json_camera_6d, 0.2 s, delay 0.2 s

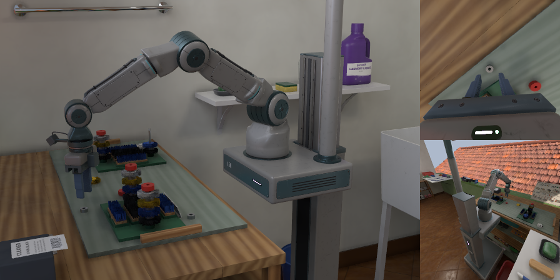R -355 143 1441, 1 96 27, 19 -27 94, 39. Base. Camera 1465, -2 -97 -26
{"arm": {"position": [-0.355, 0.143, 1.441], "rotation": [-0.982, -0.043, 0.186, 0.191, -0.269, 0.944], "gripper": 0.039}, "base": [0.000, 0.000, 0.000]}

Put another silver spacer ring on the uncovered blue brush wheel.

{"arm": {"position": [-0.357, 0.149, 1.442], "rotation": [-0.982, -0.045, 0.185, 0.190, -0.265, 0.945], "gripper": 0.039}, "base": [0.000, 0.000, 0.000]}
